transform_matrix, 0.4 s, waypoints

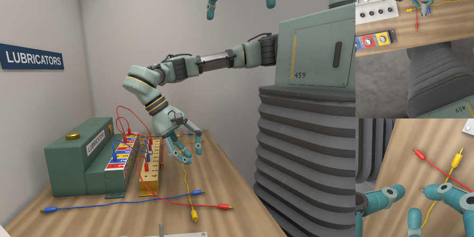R 448 -96 154, -47 25 -84, 74 -40 -53, 28, tips 0 -22 147, 19 11 146, -19 11 147. L 383 -22 518, 0 0 -100, 0 -100 0, 142, tips 0 82 147, 71 -41 147, -71 -41 147. Base. Camera 688 376 384, -39 -89 -23, -91 40 -3
right matrix: 0.471 0.745 -0.473 0.448 0.882 -0.399 0.250 -0.096 -0.002 -0.535 -0.845 0.154; gripper: 0.028; thumb: 0.000 -0.022 0.147; index: 0.019 0.011 0.146; middle: -0.019 0.011 0.147
left matrix: 1.000 0.000 -0.003 0.383 0.000 -1.000 0.001 -0.022 -0.003 -0.001 -1.000 0.518; gripper: 0.142; thumb: 0.000 0.082 0.147; index: 0.071 -0.041 0.147; middle: -0.071 -0.041 0.147
base: 0.000 0.000 0.000

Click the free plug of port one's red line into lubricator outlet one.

right matrix: 0.539 0.536 -0.650 0.431 0.843 -0.350 0.410 -0.066 -0.007 -0.768 -0.640 0.061; middle: -0.020 0.011 0.146
left matrix: 1.000 0.000 -0.002 0.382 0.000 -1.000 0.001 -0.022 -0.002 -0.001 -1.000 0.519
